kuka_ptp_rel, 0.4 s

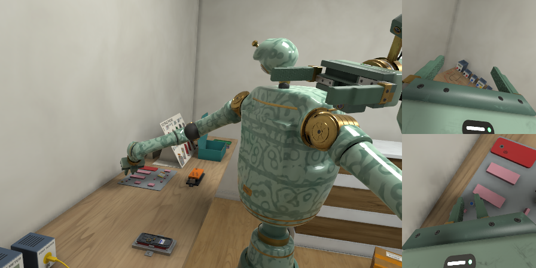R joints 43 47 -47 64 49 -95 -54, 503 -577 46, 9 -62 -78, -99 -14 0, 25. L joints 9 65 57 127 -132 86 -1, 394 482 594, 100 -3 -7, -2 -99 16, 110. Torso joints 394. Base. Camera 666 784 608, -37 -90 -24, -93 36 6

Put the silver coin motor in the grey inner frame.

R: PTP_REL {A1 0.02, A2 -0.19, A3 -0.13, A4 -0.54, A5 -0.28, A6 0.55, A7 -0.21}
L: PTP_REL {A1 0.01, A2 0.05, A3 -0.05, A4 0.05, A5 -0.03, A6 -0.01, A7 0.09}
